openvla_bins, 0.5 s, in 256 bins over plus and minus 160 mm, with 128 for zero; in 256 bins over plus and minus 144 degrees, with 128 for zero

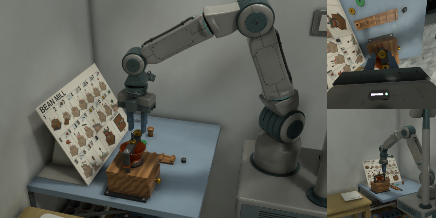R -84 60 1163, -1 89 45, 92 19 -35, 34. Camera 767, 1 -89 -46

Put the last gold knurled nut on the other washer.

116 101 160 128 109 119 78
